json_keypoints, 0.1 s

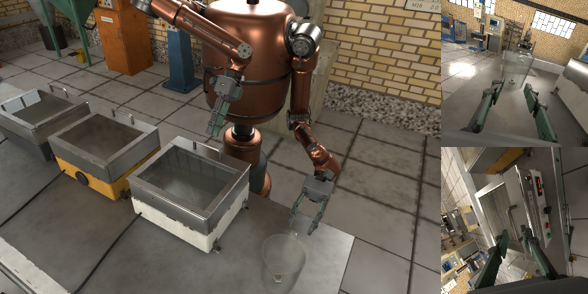R 442 100 1129, 64 0 -77, -77 0 -64, 32. L 523 482 951, 99 0 -17, 0 -100 0, 52. Camera 1167 569 1730, -67 -41 -62, -52 85 0
{"right": {"points": [365.2, 100.0, 1221.1, 462.1, 99.5, 1145.7, 422.1, 99.6, 1112.3]}, "left": {"points": [405.0, 482.0, 971.8, 523.2, 445.8, 951.3, 523.3, 517.8, 951.2]}}

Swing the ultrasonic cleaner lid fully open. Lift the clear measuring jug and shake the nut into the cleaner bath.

{"right": {"points": [376.6, 101.2, 1210.9, 473.5, 100.8, 1135.5, 433.4, 100.9, 1102.1]}, "left": {"points": [421.8, 481.9, 972.6, 540.0, 445.7, 952.0, 540.1, 517.7, 951.8]}}
